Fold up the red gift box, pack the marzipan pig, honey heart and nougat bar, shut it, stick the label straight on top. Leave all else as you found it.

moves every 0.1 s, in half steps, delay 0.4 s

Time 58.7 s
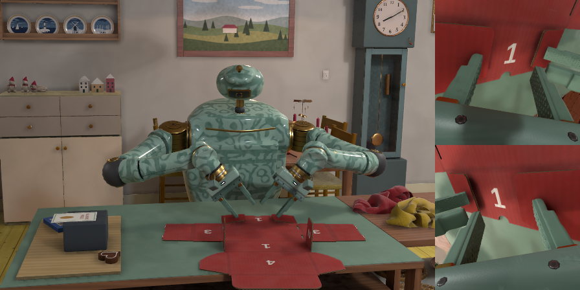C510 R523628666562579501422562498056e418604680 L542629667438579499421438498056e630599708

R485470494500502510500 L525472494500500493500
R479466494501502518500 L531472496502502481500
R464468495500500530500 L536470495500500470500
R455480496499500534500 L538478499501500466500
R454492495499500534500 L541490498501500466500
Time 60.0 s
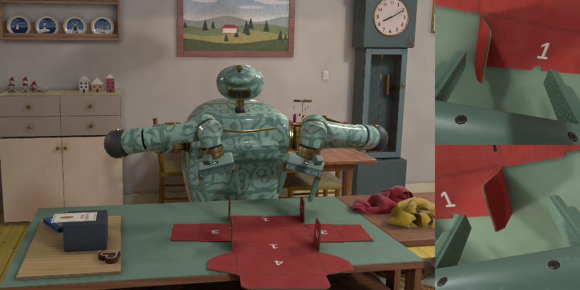C510 R503617664520598500402520498090e420579676 L564617666479598499402479498090e630576706

R437544430 L565544431
R441548436499500502500 L561548436
R451544446 L548544446498500499500
R464534458 L536534459
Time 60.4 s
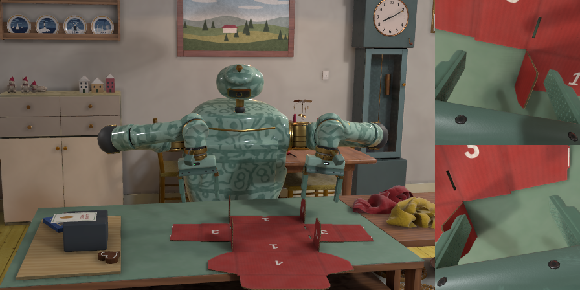C510 R486618652509600501400509498090e414579680 L581618655491600500400491498090e629576706

R480520477 L518520476
hold
R498506496
R500506497
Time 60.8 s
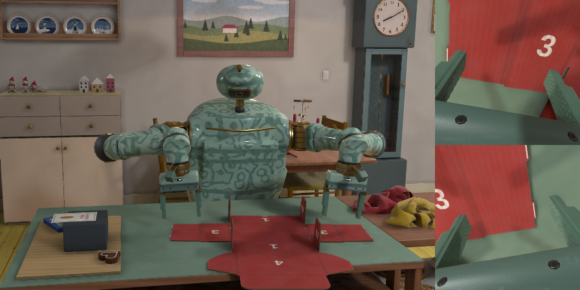C510 R474626639508600501400508498090e412585681 L595627642492600501400492498090e627582704

hold
hold
R498480496 L500478497
R498452496 L500450497
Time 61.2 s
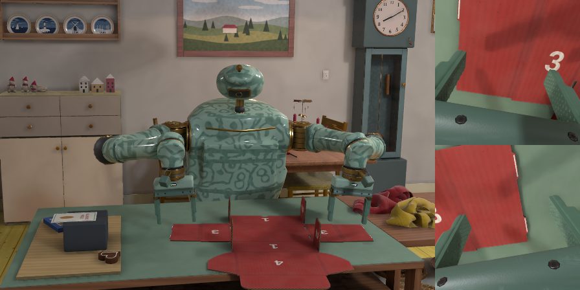C510 R471628637508600500400508498090e411586682 L597629640492600500400492498090e626584703

R500428497 L498426496
R502422497 L501420496
R518450496 L519450494
R532496497 L536496492501502498500
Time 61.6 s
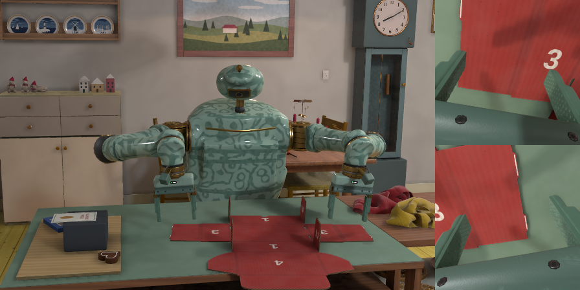C510 R471625636508600500400508498090e411585682 L597625639492600500400492498090e626583703

R528548496 L527548490
R510582497 L508582493
R500582497 L498580496500500500500
R497562498e502532497 L498560499
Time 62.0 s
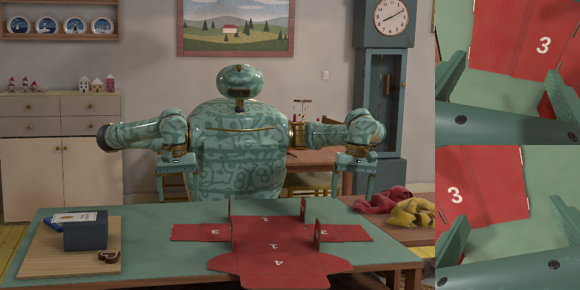C510 R474611637508600500400508498090e414577680 L600612639492600499400492498090e625574703

R498534499 L500532497
L498512496
R498504496
hold
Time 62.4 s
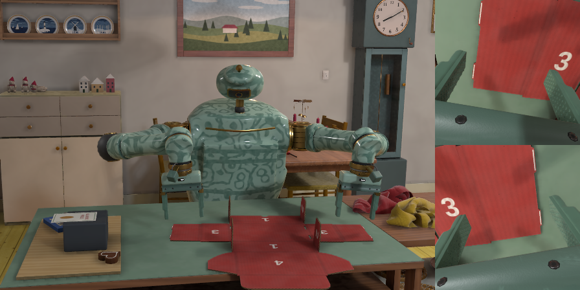C510 R477626636508600500400508498090e415583679 L603626639492600500400492499090e627582704

R500508497 L498506496
R500522497 L497520498
R501536496 L495534496
R502536494 L495538496
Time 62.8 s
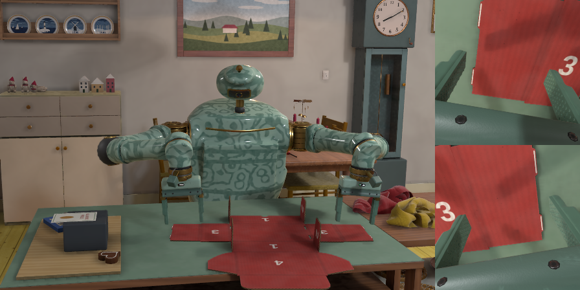C510 R477628636508600500400508498090e415587679 L603629639492600500400492499090e628584704

R504530495 L492530497
R506518499 L492516497
R508508499 L490506497
R511506498 L488506496
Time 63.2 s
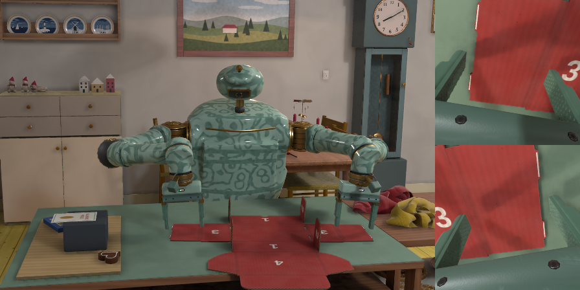C510 R477633636508600500400508498090e415589679 L602633639492600500400492499090e628586704

R512506497 L485506496
R511506496 L485504496
R512504497 L482502497
R513498500501500496500 L481496496
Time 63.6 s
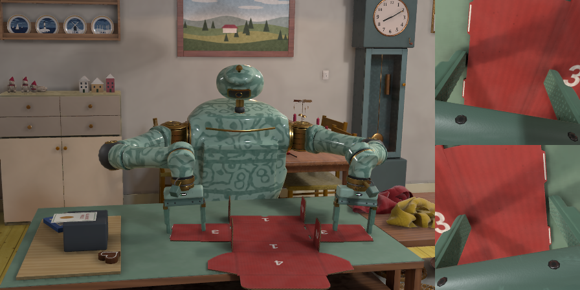C510 R478635636507600500400507498090e416590679 L601636639493600500400493499090e627588704

R513488500 L481486496
R513482500 L480482497
R513484500 L480484497
R514492498 L481490496
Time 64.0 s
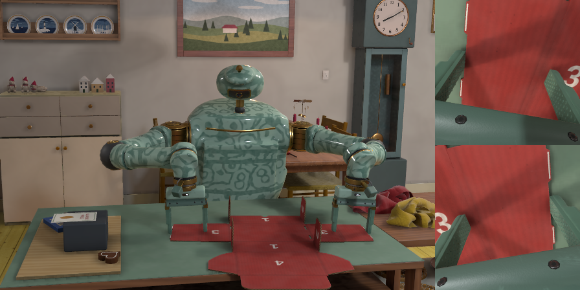C510 R479635636505600500400505499092e417590678 L600636639495600500400495498091e627588704

hold
hold
hold
R516490499 L480490497
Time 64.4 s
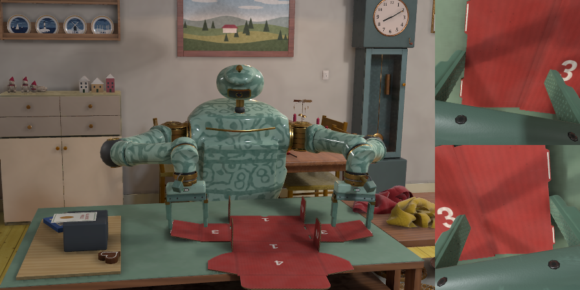C510 R479632636505600500400505499091e417588678 L600632639495600500400495498091e626585703

R521474498 L475476496
R526470499 L470470497
R531472498 L465472496
R534476498 L461476496
